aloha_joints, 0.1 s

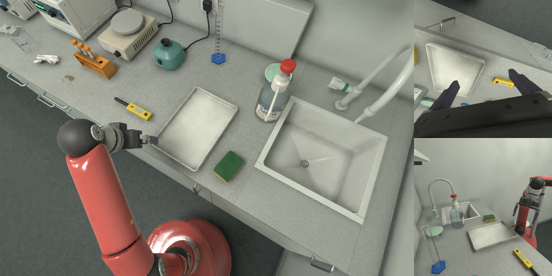R joints 1 -1 6 62 -13 102 13, 441 -17 989, 30 -19 -93, 24 96 -12, 110. Torso joints 181. Camera 155 -191 1560, 39 -6 -92, -24 -97 -4
[0.025, -0.018, 0.100, 1.077, -0.220, 1.780, 0.220, 1.00, 0.181]

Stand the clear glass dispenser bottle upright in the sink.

[0.075, -0.063, 0.049, 1.082, -0.283, 1.680, 0.193, 1.00, 0.181]
